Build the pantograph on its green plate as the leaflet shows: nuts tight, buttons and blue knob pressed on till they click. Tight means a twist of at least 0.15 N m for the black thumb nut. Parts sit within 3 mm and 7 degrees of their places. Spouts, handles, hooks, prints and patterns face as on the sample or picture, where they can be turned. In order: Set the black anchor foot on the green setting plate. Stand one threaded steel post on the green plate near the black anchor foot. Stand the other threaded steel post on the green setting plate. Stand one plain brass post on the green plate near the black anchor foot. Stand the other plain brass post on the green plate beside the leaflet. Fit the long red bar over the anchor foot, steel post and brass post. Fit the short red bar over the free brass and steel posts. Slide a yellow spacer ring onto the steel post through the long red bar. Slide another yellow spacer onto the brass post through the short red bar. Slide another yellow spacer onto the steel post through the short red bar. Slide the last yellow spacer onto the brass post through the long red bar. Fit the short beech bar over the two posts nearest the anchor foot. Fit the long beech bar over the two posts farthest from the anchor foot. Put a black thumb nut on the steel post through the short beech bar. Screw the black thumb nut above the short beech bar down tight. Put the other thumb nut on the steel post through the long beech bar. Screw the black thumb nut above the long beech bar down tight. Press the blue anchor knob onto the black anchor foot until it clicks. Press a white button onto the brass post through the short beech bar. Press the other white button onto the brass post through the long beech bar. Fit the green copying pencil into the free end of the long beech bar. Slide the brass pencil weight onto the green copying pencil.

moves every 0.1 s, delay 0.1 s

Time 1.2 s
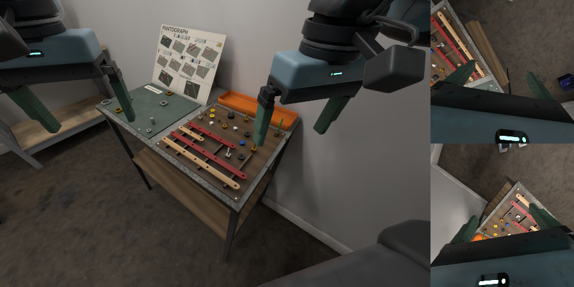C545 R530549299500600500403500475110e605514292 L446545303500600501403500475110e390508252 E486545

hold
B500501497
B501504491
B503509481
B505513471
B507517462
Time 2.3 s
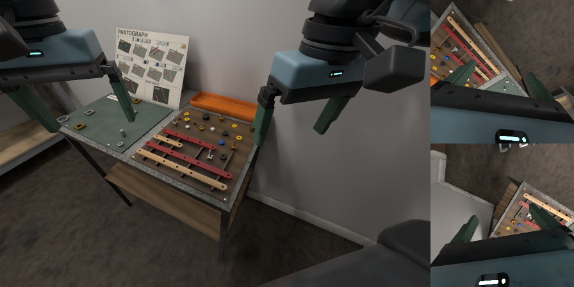C545 R530549299499600500403500475110e604514295 L446545303500600501403500475110e390508249 E486545

B514533423
B514534421
B514535419
B515535419
B515535421
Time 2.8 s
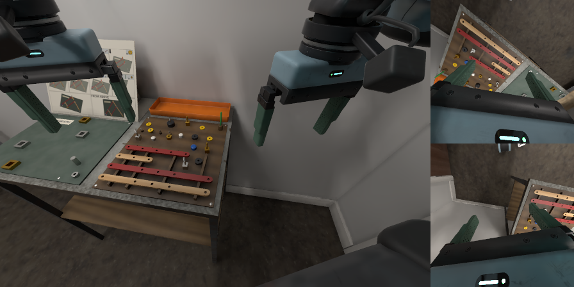C545 R530549299499600500403500475110e604514295 L446545303500600501403500475110e390508248 E486545

B514535422
B513533426
B513531429
B512528434
B511526440
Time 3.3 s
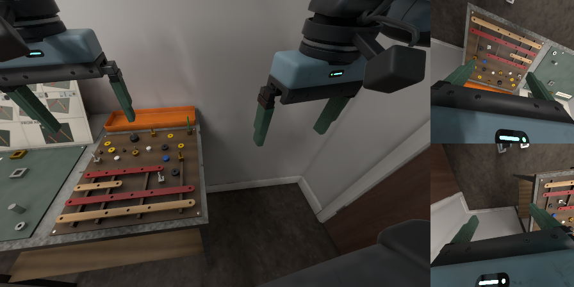C545 R530549299500600500403500475110e604514295 L446545303500600501403500475110e390508249 E486545

B509523447
B507520456
B505516465
B504512473
B503507483
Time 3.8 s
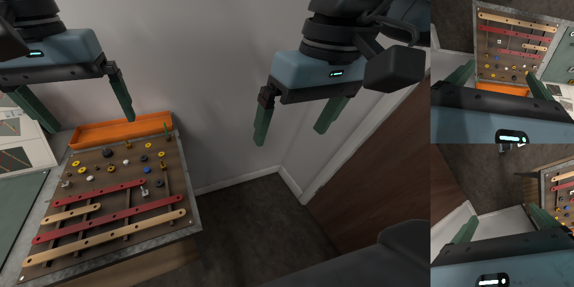C545 R530549299500600500403500475110e605514293 L446545303500600501403500475110e390508250 E486545

B502503492
hold
hold
hold
hold
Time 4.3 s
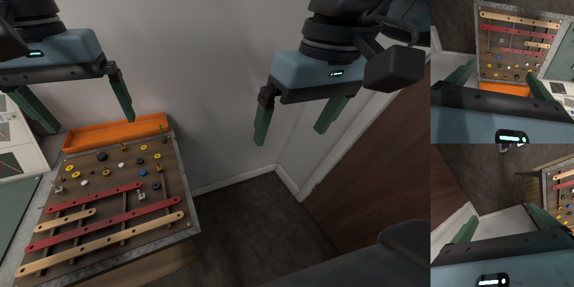C545 R530549299500600500403500475110e605514292 L446545303500600501403500475110e390508252 E486545

hold
E505499
E525497
E556493
E590489
E616485
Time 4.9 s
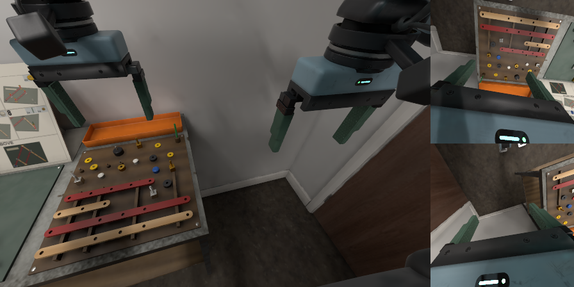C544 R539550293500600500401500488110e613514277 L456546309500600501401500489110e394508266 E493544

E628484
E624484
E604487
E570491
hold
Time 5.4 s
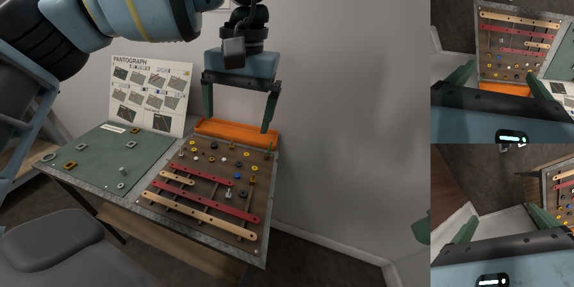C540 R571552256500600500413500549110e621516199 L513547317500600501413500549110e437510319 E530540

hold
hold
hold
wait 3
L500498500
L500496500
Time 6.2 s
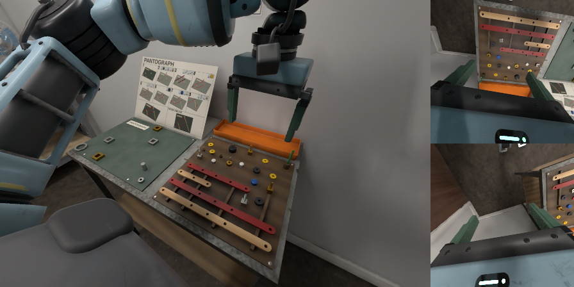C539 R573552249500600500417500556110e618516189 L520548315500600501417500556110e445510323 E534539

L500496500
L500497502500497500500
L499499510500488500500
L497502521500479500460
L496509535500471500460
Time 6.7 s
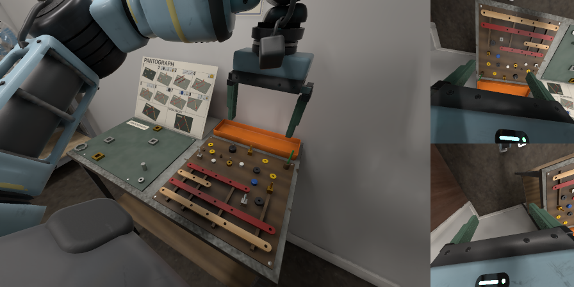C539 R573552249500600500417500556110e618516189 L520546317500600501413500550110e445510323 E534539

L495514544500468500460
L496516540500473500460e496506503
L497514532500479500465
L497512527500482500500
L497512526500482500500
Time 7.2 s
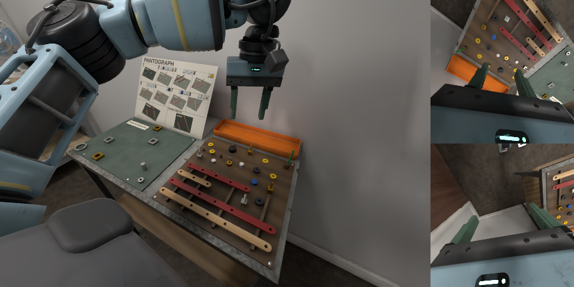C539 R573552249500600500417500556110e618516189 L518553337500600500400500502050e443513325 E534539

L497513526501483500500
L497513527501483500500
L497513527500482500500
L498513527500481500500
L497518530500477500500
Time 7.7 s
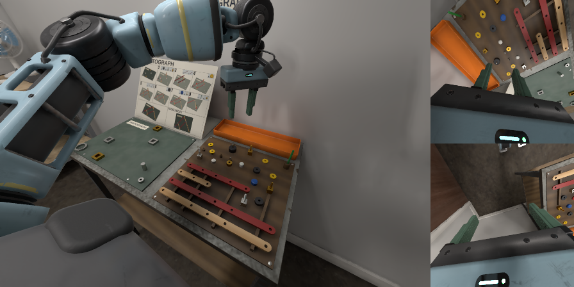C539 R573552249500600500417500556110e618516189 L516559351500600500405500468044e444517327 E534539

L497522531500473500500
L498525522500479500500e505510503
L499525511501488500500e502507503
L499525504
L499524501500499500500
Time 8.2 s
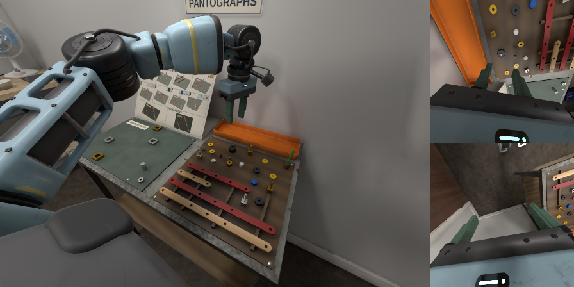C539 R573552249500600500417500556110e618516189 L515572364500600500424500436044e447522328 E534539

L500525499
L501525500
L500525500
L500523500
L500517499
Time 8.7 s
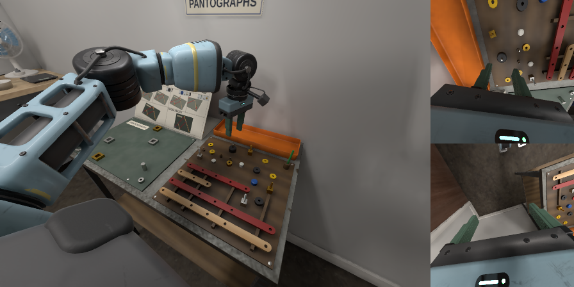C539 R573552249500600500417500556110e618516189 L515585364500600500424500435044e446528330 E534539

L500510500
L500504500
hold
L500500500
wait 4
L500502500
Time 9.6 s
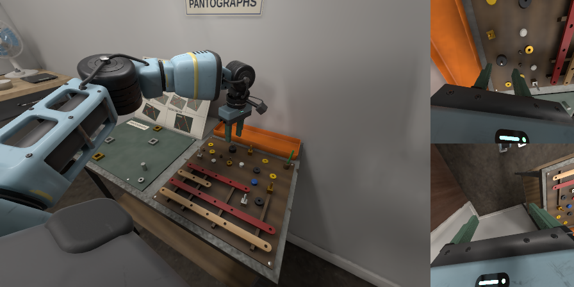C539 R573552249500600500417500556110e618516189 L515590364500600500424500435044e445531330 E534539

L501505501
L501511501
L500517500
L500521500
L500521500
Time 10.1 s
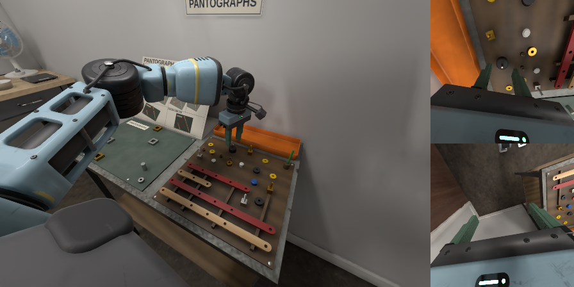C539 R573552249500600500417500556110e618516189 L515596364500600500424500435044e446533331 E534539

L500518500
L500515500e501503501
L500508500
L501502500
hold
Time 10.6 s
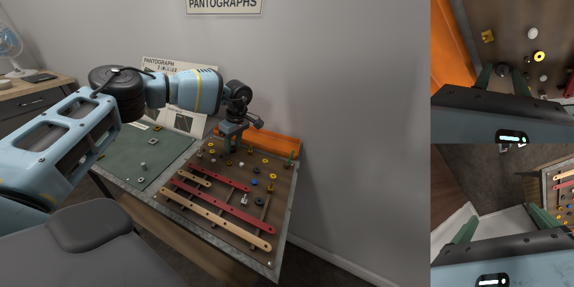C539 R573552249500600500417500556110e618516189 L515603364500600500424500435044e446536331 E534539

L500500500500500500460
L500500500500500500460
L500500500500500500463
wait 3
L500496500
L499491500
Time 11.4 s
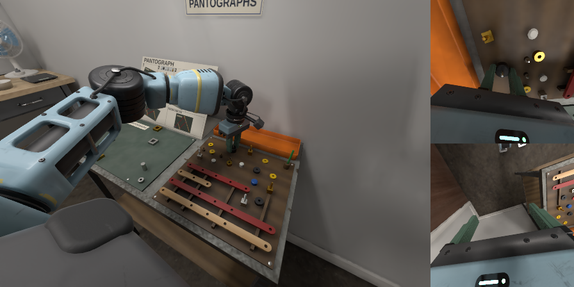C539 R573552249500600500417500556110e618516189 L515604364500600500424500435029e446536331 E534539

L495480500500498500500
L489471500500496500500
L476470501500493500500
L463477501500491500500
L453487502500490500500
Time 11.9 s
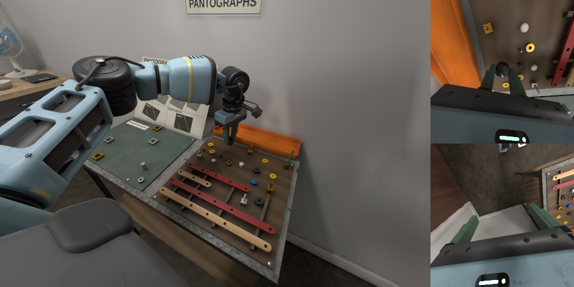C539 R573552249500600500417500556110e618516189 L510593364500600500428500431029e440531331 E534539

L447495502500490500500
L446500501499490500500e451500492
L446500501499490501500e453501489
L447499502500490501500e455504487
L446500502500489500500e456506485
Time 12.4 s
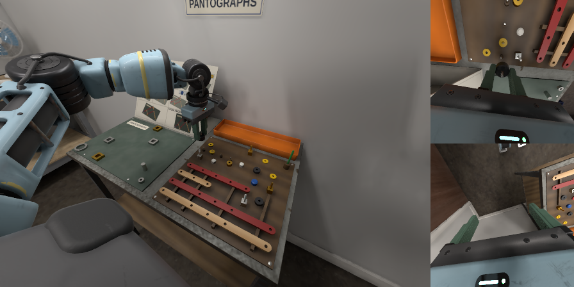C539 R573552249500600500417500556110e618516189 L482589365500600500442500418029e414530328 E534539

L445500502500489500500
L445500501500490501500
L447500501500490501500
L447499502500490500500
L446500502499490500500
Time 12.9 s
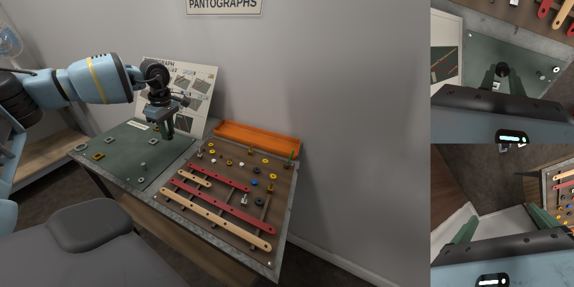C539 R573552249500600500417500556110e618516189 L452589366500600501460501408029e391536318 E534539

L446500502500490500500
L447500502500490500500
L446500502500489501500
L446500502500489501500
L447500502500490500500
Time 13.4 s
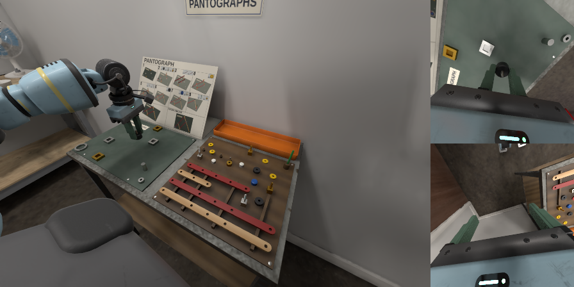C539 R573552249500600500417500556110e618516189 L422589367500600500479500402029e376544306 E534539

L446500502500490500500
L446500502500490501500
L445500502500489501500
L446500502500489500500
L447499502500490500500
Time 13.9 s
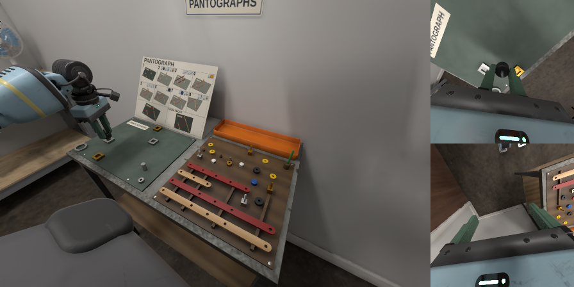C539 R573552249500600500417500556110e618516189 L392590368500600500498500400029e368549296 E534539

L448500502500490501500
L453503502500490501500
L461506502500491501500
L474513501501494501500
L484519501501496500500
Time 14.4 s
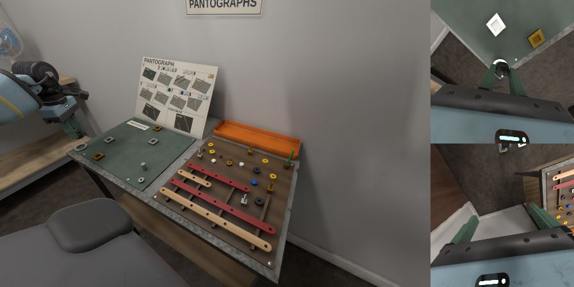C539 R573552249500600500417500556110e618516189 L366591369500600499517499401029e366550293 E534539

L490517500
L494512500
L497506500
hold
hold
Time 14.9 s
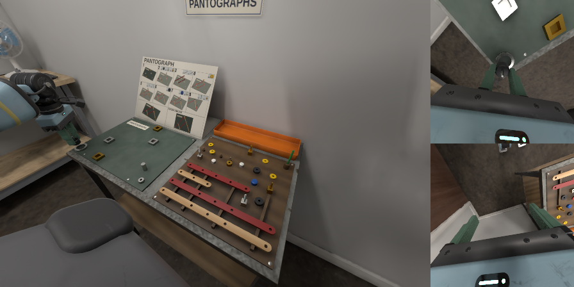C539 R573552249500600500417500556110e618516189 L360598369500600500521500402029e366551292 E534539

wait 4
L502501500
L504502500
L505504499
L506506498
L505506498
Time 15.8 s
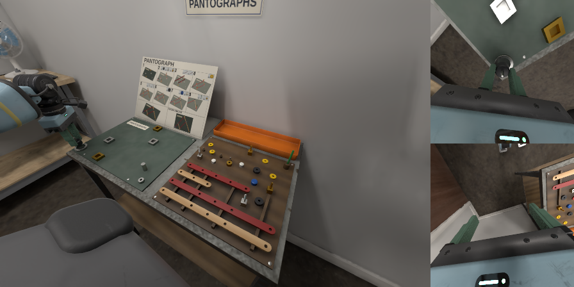C539 R573552249500600500417500556110e618516189 L362600369500600500521500402029e365551292 E534539

L502505499
L500504500
L500504500
L500505500
L500505500
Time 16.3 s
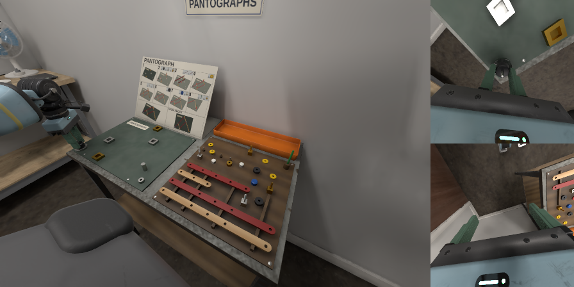C539 R573552249500600500417500556110e618516189 L363602369500600500521500402029e365551291 E534539

L500504500
hold
L500500500
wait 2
L500500500500500500511
hold
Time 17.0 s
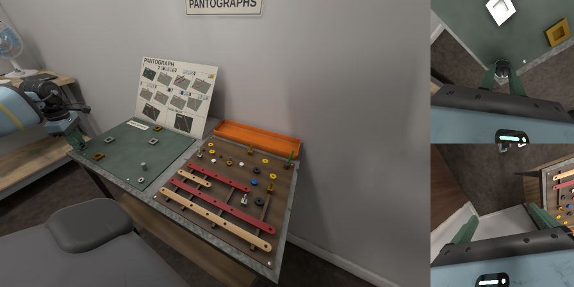C539 R573552249500600500417500556110e618516189 L363604369500600500521500402029e365551291 E534539

hold
hold
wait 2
L500496500
L501491500
L505481500500498500500
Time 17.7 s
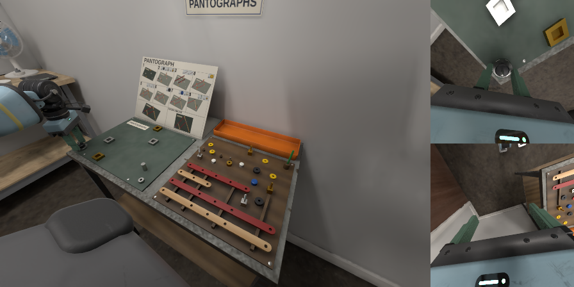C539 R573552249500600500417500556110e618516189 L363603369500600500521500402040e365551291 E534539

L511474499500496500500
L524476497500493500500
L537484495499490500500
L547492494499489501500
L552498494500489500490
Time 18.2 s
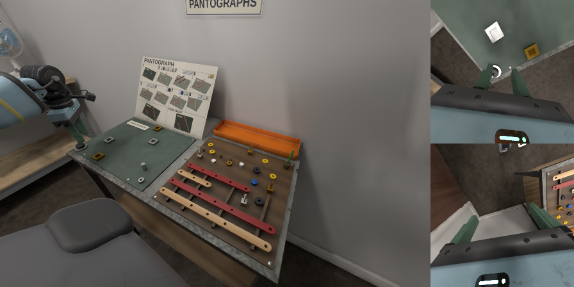C539 R573552249500600500417500556110e618516189 L376592367500600500533500406040e365550291 E534539

L554500493500488500500
L553500493499488500500
L553500494499488499500
L554500494500488499500
L554500493500488500500
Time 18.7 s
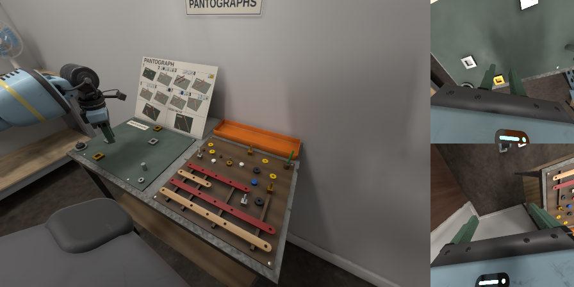C539 R573552249500600500417500556110e618516189 L405592364500600500553500415030e368548296 E534539

L553500493500488500500
L554500494500488500500
L553501494499489500500
Re500500499 L553500494499489499500e523489523
L554500494500488499500
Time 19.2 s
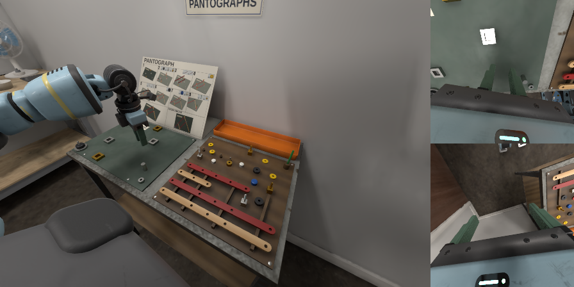C539 R573552249500600500417500556110e618516189 L435592360499600500570500428030e377545307 E534539

L553498494501488500500
L554501493500488500500
L554500494500488500500
L553500494500488500500
L550500494500488500500e539489519
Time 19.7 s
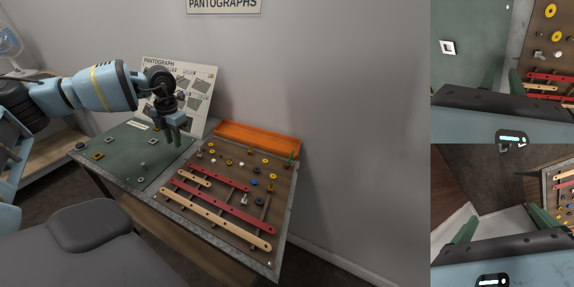C539 R573552249500600500417500556110e618516189 L464592357499600500584501446030e394539320 E534539

L547500495500489500500
L535500496500491499500
L523501497500493499500
L511501499500496500500
L504501500500498500500
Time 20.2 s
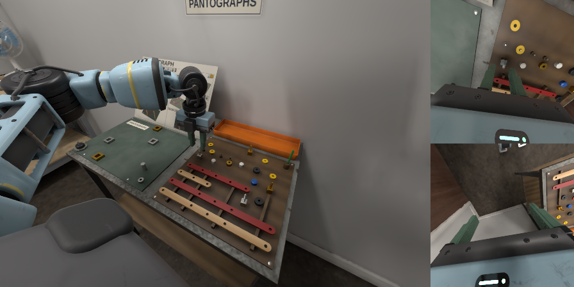C539 R573552249500600500417500556110e618516189 L484592354500600500592500461030e411536327 E534539

L500500500
hold
hold
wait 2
L499502500
L499505500500501500500
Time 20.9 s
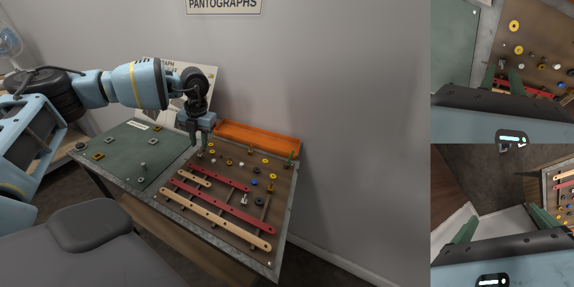C539 R573552249500600500417500556110e618516189 L484592354500600500592500462030e411536328 E534539

L499512500
L500517500
L500519500
L500519500
L500514500
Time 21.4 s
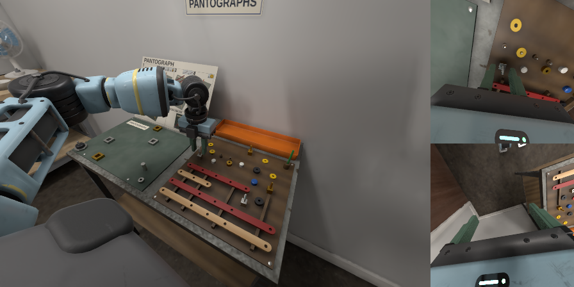C539 R573552249500600500417500556110e618516189 L484599354500600500592500461030e411538328 E534539

L500509499
hold
L500501500
L500500500500500500470
hold
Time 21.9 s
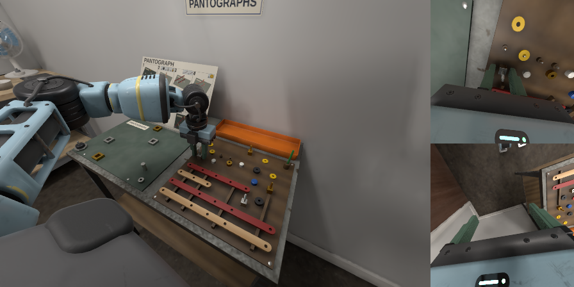C539 R573552249500600500417500556110e618516189 L484603354500600500592500461030e411540328 E534539

hold
hold
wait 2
L500496500
L500490501
L496480501
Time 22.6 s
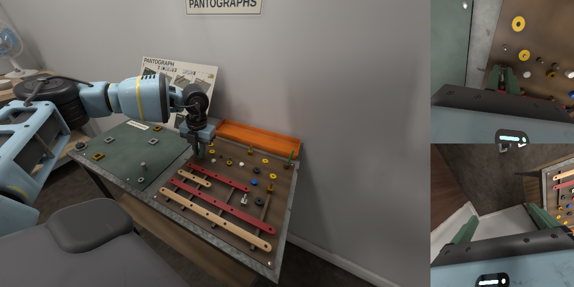C539 R573552249500600500417500556110e618516189 L484603354500600500592500461015e411540328 E534539

L490471502e490488495
L477471505500501500500e482490492
L464477508500502500500e472496488
L454488510e466504485
L449495512500501500500e464506482
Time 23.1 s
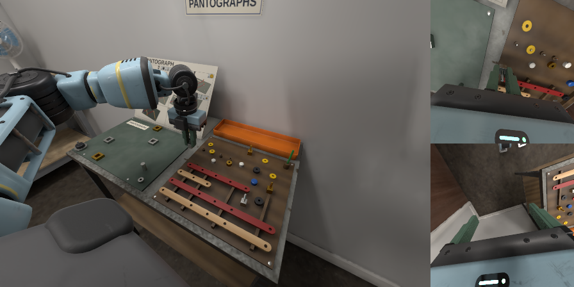C539 R573552249500600500417500556110e618516189 L474590356500600500592500460015e403536325 E534539

L446500512499502500500e466507481
L447500512
L447500512500501500500
L447501512501502501500
L448500512
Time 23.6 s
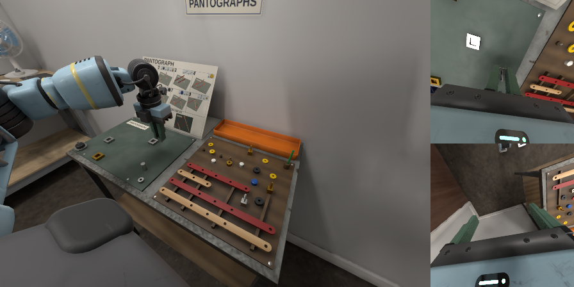C539 R573552249500600500417500556110e618516188 L445589363500600499591499457015e385541314 E534539

L448500512500501500500
L447500512500501500500
L447500512500502500500
L447500512
L448500512500502501500
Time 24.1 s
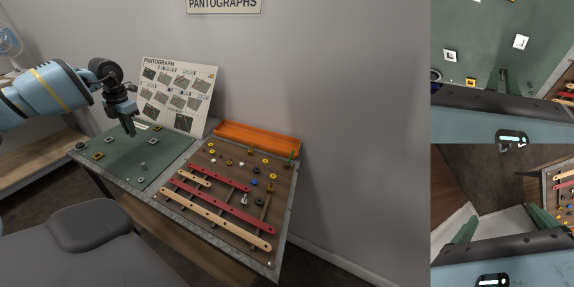C539 R573552249500600500417500556110e618516189 L416589369500600500589499455015e375545305 E534539

L449500511
L452501511501501500500
L460505509501501500500
L471510507
L482516505500501501500
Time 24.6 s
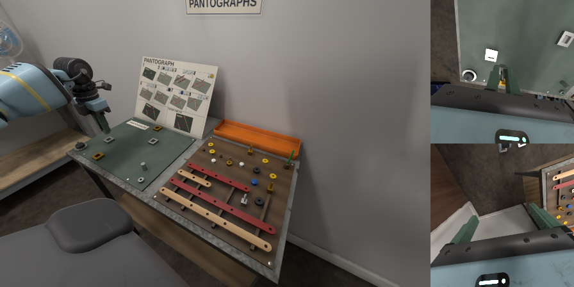C539 R573552249500600500417500556110e618516189 L390590375500600500588500452015e372547301 E534539

L490519502
L494514501
L496507501
hold
hold
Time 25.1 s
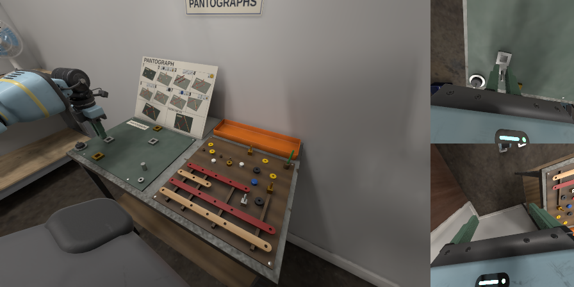C539 R573552249500600500417500556110e618516189 L384597376499600500587500452015e371547301 E534539

hold
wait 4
L501501502
L502502504
L504505506
L504507507
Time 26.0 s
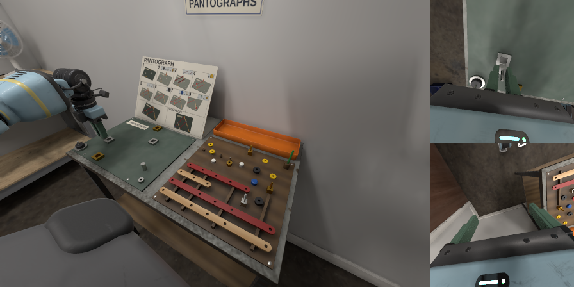C539 R573552249500600500417500556110e618516189 L384598377500600500587500451015e372547301 E534539

L503506505
L501505503
L500504501
L500504500
L500505499
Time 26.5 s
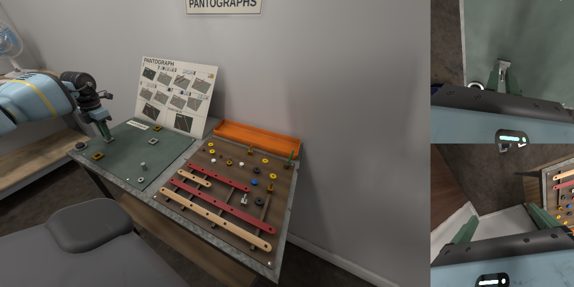C539 R573552249500600500417500556110e618516189 L385601380499600500587500452015e374547304 E534539

L500506499
L500505500
hold
hold
L500501500500500500511
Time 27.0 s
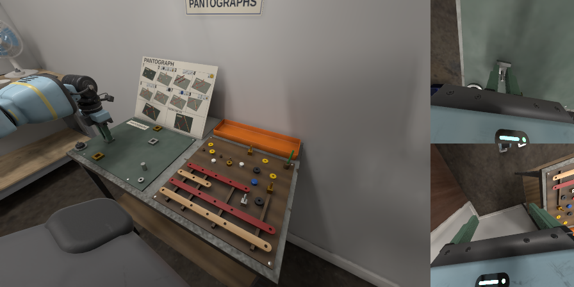C539 R573552249500600500417500556110e618516189 L386603380499600500587500451015e374547303 E534539

hold
hold
hold
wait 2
L500495500
L500490500
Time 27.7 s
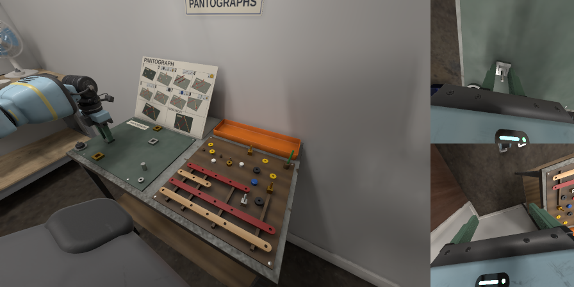C539 R573552249500600500417500556110e618516189 L386603380499600500587500451026e374547303 E534539

L500481500
L501474500
L505477498
L510485494500499500500
L522493488
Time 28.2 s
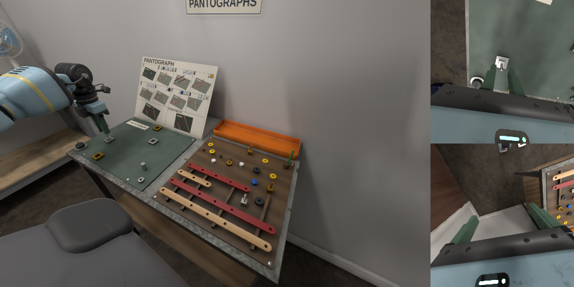C539 R573552249500600500417500556110e618516189 L386593379500600500587500452026e374546303 E534539

L534498482500499500500
L542500477500498500500
L546500474
L548500474499499500500
L548501474499498500500
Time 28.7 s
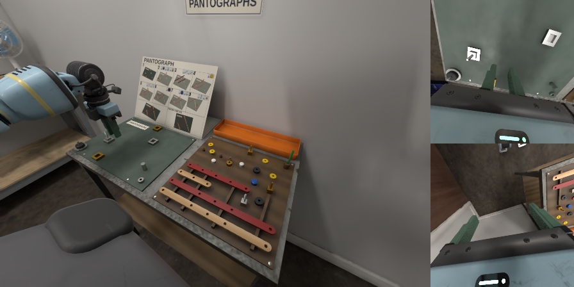C539 R573552249500600500417500556110e618516189 L405591369499600500589501454026e371547300 E534539

L548501474
L548500474500499499500
L548500474500499499500
L548500474499498500500
Re500500499 L547500475499498500500e516494517
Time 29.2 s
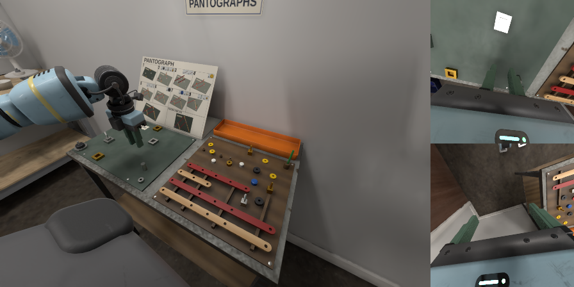C539 R573552249500600500417500556110e618516189 L431592355500600501590501456026e374546304 E534539

L548500474e519492518
L548499474500499499500
L548500474500498500500
L548500474500498500500
L547500475
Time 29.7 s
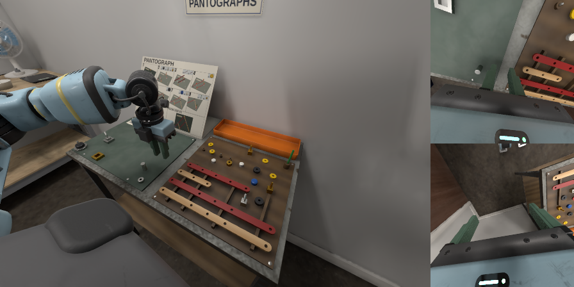C539 R573552249500600500417500556110e618516189 L457591341499600500591501459026e385542314 E534539

L547500475499499499500e536490521
L548500474500498500500
L548500475500498500500
L547500475
L547500475500499499500e547493514
